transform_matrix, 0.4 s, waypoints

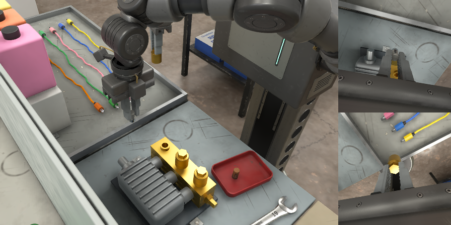R 357 -180 173, 0 0 -100, -23 -97 0, 18. L 535 -28 130, 0 0 -100, -100 -6 0, 14. Camera 785 457 650, -43 -58 -69, -81 59 2
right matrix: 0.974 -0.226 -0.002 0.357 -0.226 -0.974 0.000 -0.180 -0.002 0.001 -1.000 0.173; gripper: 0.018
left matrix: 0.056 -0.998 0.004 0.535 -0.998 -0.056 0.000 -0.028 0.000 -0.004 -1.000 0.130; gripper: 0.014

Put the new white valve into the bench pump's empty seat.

right matrix: 0.974 -0.226 -0.002 0.357 -0.226 -0.974 -0.001 -0.180 -0.002 0.002 -1.000 0.174; gripper: 0.000
left matrix: 0.056 -0.998 -0.001 0.506 -0.998 -0.056 0.001 0.052 -0.001 0.001 -1.000 0.138; gripper: 0.008
